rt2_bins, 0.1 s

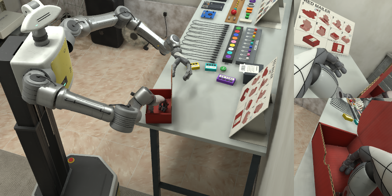R 547 141 839, 0 0 -100, 58 81 0, 50, tips 13 18 134, 25 83 136, 6 85 135, -11 84 132. L 659 316 962, -23 -83 -50, -96 27 0, 49, tips 13 -18 135, 25 -84 135, 6 -84 135, -12 -84 132. Base. Camera 741 -1289 2240, -13 73 -67, 99 13 -4

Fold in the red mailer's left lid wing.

0 128 128 128 128 128 128 138 128 128 128 128 128 128 128 128 128 128 128 128 118 125 128 128 128 133 133 128 128 128 128 128 128 128 128 128 128 128 128 128 128 128
